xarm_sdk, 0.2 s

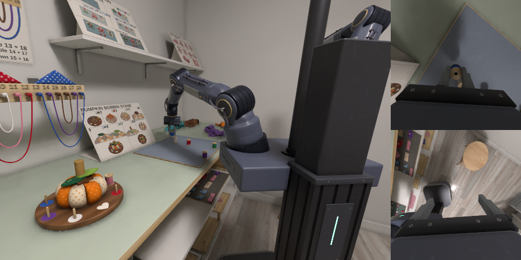R 408 -368 372, 0 0 -100, 0 -100 0, 110. L 648 438 63, 18 0 -98, -3 -100 0, 25. Base. Camera -573 421 378, 97 -12 -23, -11 -99 3
right.set_servo_cartesian([408.1, -367.9, 371.5, -180.0, 0.2, 0.0])
right.set_gripper_position(850)
left.set_servo_cartesian([647.9, 437.9, 63.3, -179.7, -10.4, -1.6])
left.set_gripper_position(195)
base.move(0.0, 0.0, 0.0)

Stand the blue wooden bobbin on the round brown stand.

right.set_servo_cartesian([407.6, -367.5, 371.8, -180.0, 0.1, 0.0])
left.set_servo_cartesian([604.1, 458.1, 78.5, -179.8, -9.9, -2.1])
left.set_gripper_position(0)
